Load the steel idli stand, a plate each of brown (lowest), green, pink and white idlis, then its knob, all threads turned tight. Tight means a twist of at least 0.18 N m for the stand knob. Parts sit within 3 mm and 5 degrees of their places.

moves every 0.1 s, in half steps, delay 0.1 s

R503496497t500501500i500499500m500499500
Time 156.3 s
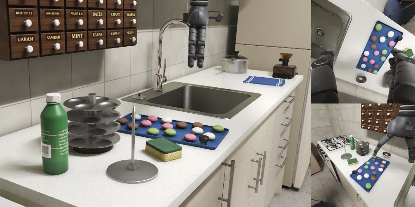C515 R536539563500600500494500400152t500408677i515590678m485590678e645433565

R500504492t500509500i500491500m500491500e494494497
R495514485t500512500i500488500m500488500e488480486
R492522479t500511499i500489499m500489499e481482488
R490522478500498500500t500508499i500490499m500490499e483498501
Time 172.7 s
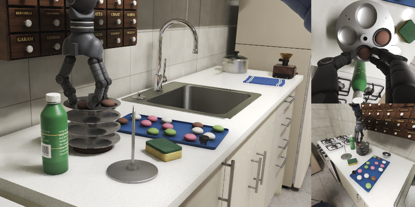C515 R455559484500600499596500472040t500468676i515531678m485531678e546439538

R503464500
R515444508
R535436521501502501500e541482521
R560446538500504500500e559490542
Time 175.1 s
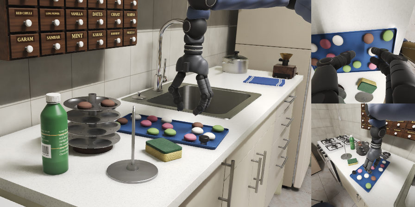C515 R532577540499600500586501449042t500467676i515531678m485531678e627479588

R535522521501502499500e539486495
R531528520e538466491
R525526514e526464489
R513512506e514478494
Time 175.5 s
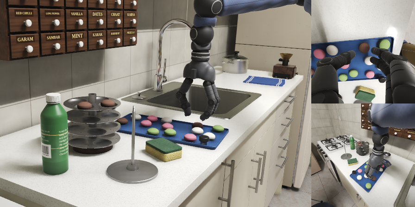C515 R539583544500600500585500448042t500467676i515531678m485532678e635475587

R504500501
R501496499
hold
R501502499e501494499
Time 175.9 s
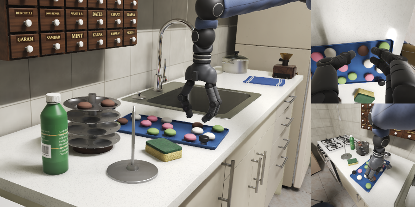C515 R540584545500600500585500448042t500467676i515531678m485532678e636472586

R501514499e495478493
R500524500500502500500e491466489
R500524500e490472491
R501520499e497478494
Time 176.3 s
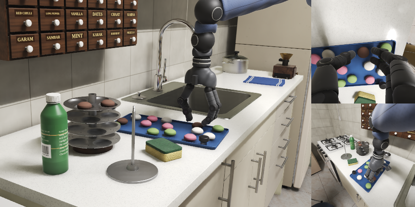C515 R540588545500600500585500447042t500467676i515531678m485532678e635468584

R503516497e494484495
R501510496e496486496
hold
hold
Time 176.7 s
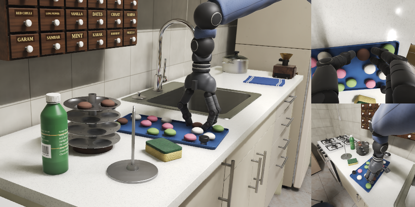C515 R540592545500600500585500447042t500467676i515531678m485532678e632464583

R501496499
hold
Rt500506501i500492500m500493501
Rt500511501i500488500m500489501
Rt500511500i500493500m500489500
Rt500502499i500498499m500498499
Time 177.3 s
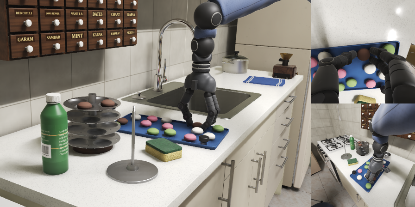C515 R540592545500600500585500447032t500472677i515526679m485527679e632463583

Rt500504497i500496498m500497497
Rt500507496i500494497m500495497
R500486497i500495498
R498466496t500508498i500494499m500494499
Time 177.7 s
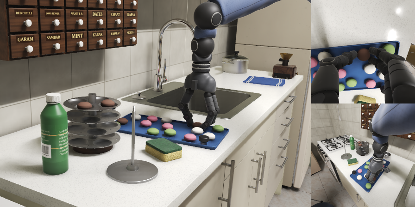C515 R540592545500600500585500447030t500472676i515525678m485526678e632463583

R484446488i500494499
R456434474500498500500e468470487
R433434464500496500500e441478490
R424438461500494500500e431474486
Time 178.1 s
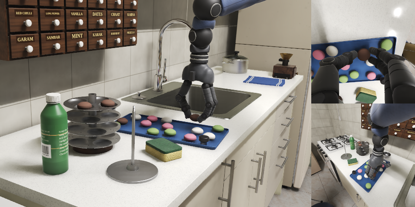C515 R536582543500600500585500448030t500473676i515525678m485526678e630458581

R423442460500494500500
R420442457499494501500
R417442455499494501500
R416444453499492501500
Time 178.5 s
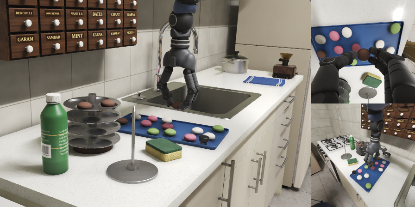C515 R519570535500600500587500451030t500473676i515525678m485526678e613447575

R411448452499492501500
R408454452499494501500e420464454
R407460454500494503500e419480459
R406466452500494503500e419482456
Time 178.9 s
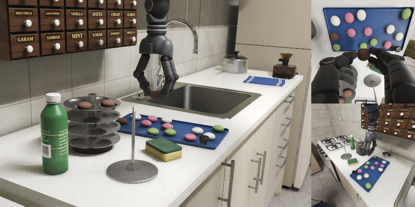C515 R500560525501600500590499456030t500473676i515525678m485526678e595435563

R404470451499494501500
R403476450499494501500
R405482449500494503500e412508460
R411488452500494503500e417526473
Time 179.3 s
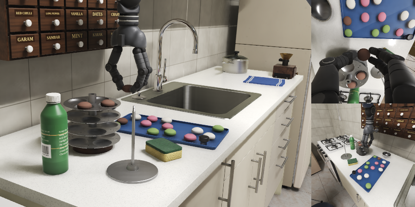C515 R479555516501600500592499460030t500473676i515525678m485526678e577430551

R422498461e424538485
R448512474499498501500e445544498
R474524484e465538506
R494524495
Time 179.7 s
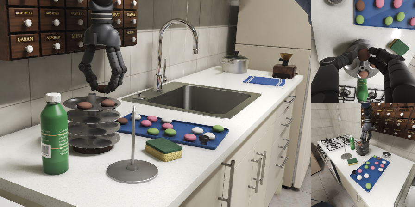C515 R463555508501600500593499463030t500473676i515525678m485526678e561435547

R501516496
hold
R503500497
hold
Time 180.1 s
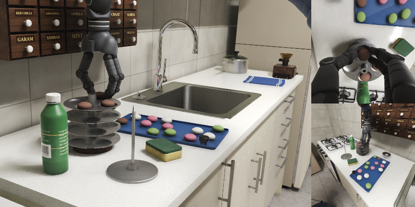C515 R462559507500600499593499463030t500473676i515525678m485526678e559438548

hold
Rt500505499i500496499m500496499
Rt500501500i500499500m500499500
Rt500499500i500501500m500501500
Rt500498500i500503500m500503500
Rt500497500i500504500m500504500
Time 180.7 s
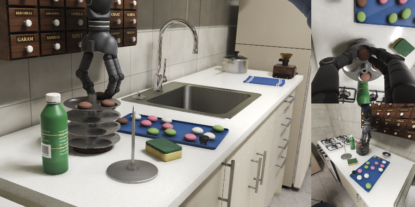C515 R462559507500600499593500463032t500472677i515525678m485526678e559438548

Rt500496500i500506500m500505500
Rt500496500
Rm500502500
hold
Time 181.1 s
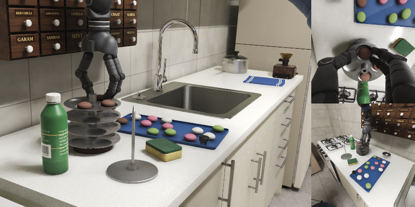C515 R462559507500600499593500463041t500467677i515531678m485531678e559438548

hold
R503490497
R501470499
R503454506501496501500
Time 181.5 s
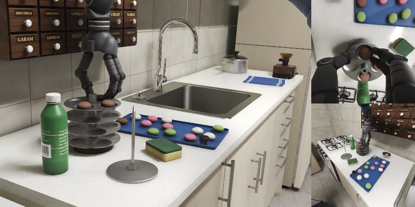C515 R462559507500600499593500463043t500466677i515532678m485532678e560438548

R511458529506488503500
R518474549510478504500
R520494553513470504500e523496513
R516510547514468505500
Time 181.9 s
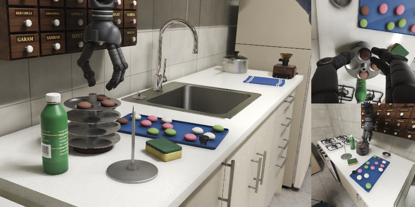C515 R464552513498600503596502471043t500466677i515532678m485532678e565433548

R516520545516466503500
R516520542516466503500
R516518542517466502500
R518520540516468501500
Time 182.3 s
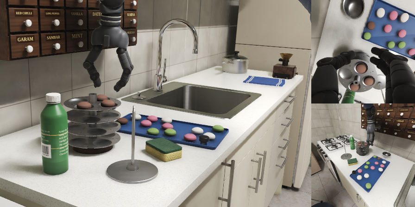C515 R466555523494599512600507495043t500466677i515532678m485532678e569433550

R516522539517468499500
R515524540517468499500
R513524539517466499500
R515526538517468499500e505512513
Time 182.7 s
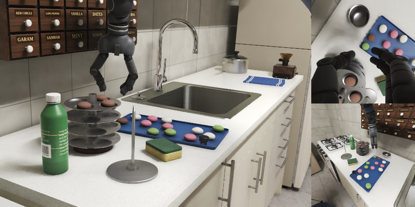C515 R469561533490597522598506520043t500466677i515532678m485532678e571432551

R516528536518468498500e501512511
R514530535520468496500e496512507
R513532533520468496500e493510505
R513538531520470496500
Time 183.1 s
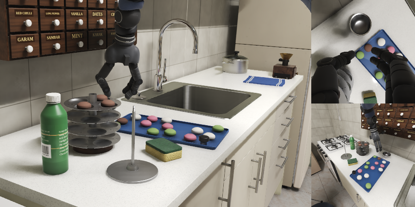C515 R472567541486594531590500543043t500466677i515532678m485532678e572433552

R513546528520470496500e487532518
R513552525518474495500e486554533
R508554518511484497500e483554531
R505546507504492498500
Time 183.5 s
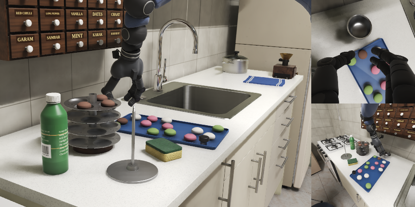C515 R474577548482590539579490560043t500466677i515532678m485532678e570439555

R504524498
hold
R503494497501500501500
hold
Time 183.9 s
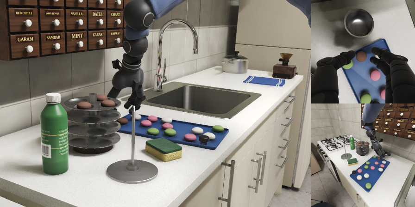C515 R474583549481589540577488563043t500466677i515532678m485532678e568443557

R501498499
hold
hold
R501496496
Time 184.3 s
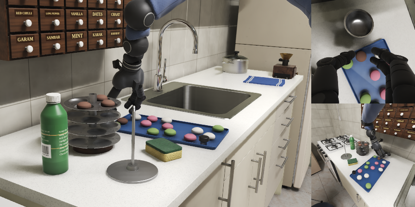C515 R474584549481589541577488563043t500466677i515532678m485532678e568443556

hold
hold
hold
R503510500
R504522501
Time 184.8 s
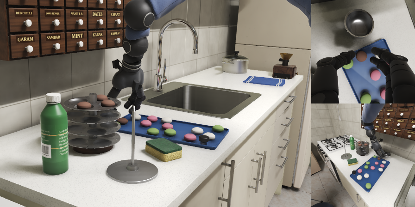C515 R474584549481589541577488563043t500466677i515532678m485532678e567443556

R504526501
R506518500
R513510501
R520500505
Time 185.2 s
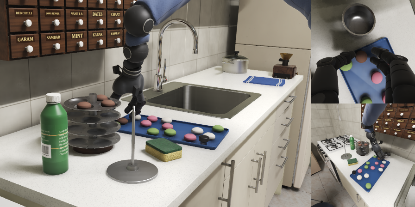C515 R475589549481589541577488563043t500466677i515532678m485532678e566445557

R525496509
R525496509t500501500
R514496505
hold
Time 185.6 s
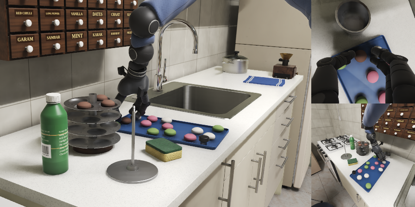C515 R479589551480589541577488563043t500466677i515532678m485532678e570446559

R494500495
R491504492
R494506495
R500506497
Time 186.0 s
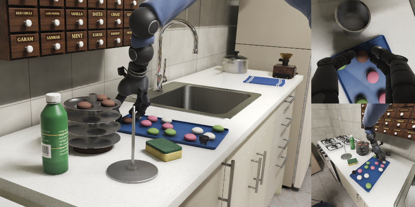C515 R478590551481589541577488563042t500467677i515532678m485532678e568446559

hold
Rt500499500
hold
hold
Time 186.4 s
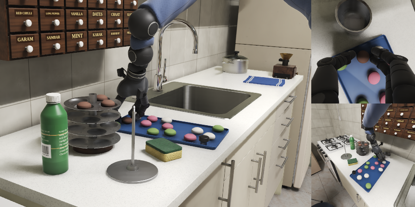C515 R478591551480589541577488563042t500467676i515532678m485532678e568446559

R500498497t500508501i500491500m500491500
Rt500501500i500498499m500498499
R500498497t500505499i500495499m500495499
R500498497t500505498i500496499m500495499
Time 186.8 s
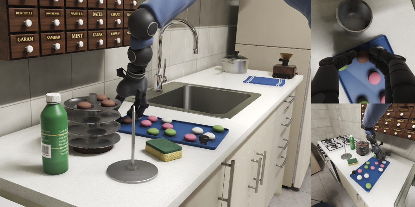C515 R477591551480589541577488563035t500470677i515528678m485528678e568446559

R498496496m500496499
R498496496t500503499i500498499
R498496496t500501500i500501500
R498492496
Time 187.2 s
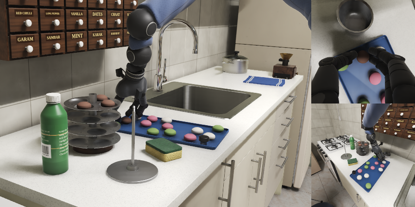C515 R477591550481589541577488563032t500472676i515524677m485528678e567446558

R500476497
R501454496e522490506
R499428489500494500500e533480505
R493410478499488499500
